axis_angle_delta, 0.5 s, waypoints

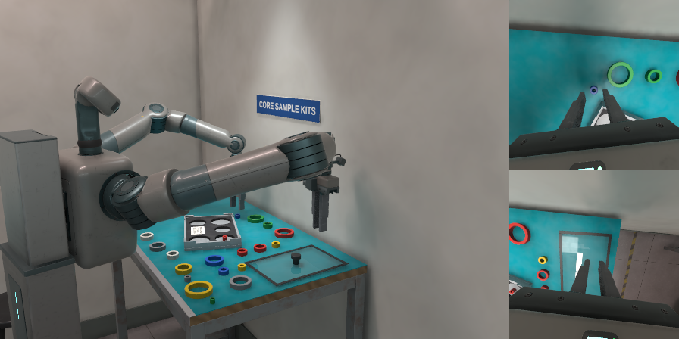R 600 -390 129, 0 0 -100, -26 -96 0, 22. L 699 131 56, 0 0 -100, 0 -100 0, 43. Camera -435 -1243 612, 65 73 -22, 74 -67 -1

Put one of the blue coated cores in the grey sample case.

right position: 0.0 0.0 0.0
left position: 0.0 0.2 -3.6; rotation: 0.14 -0.99 0.00 0.4
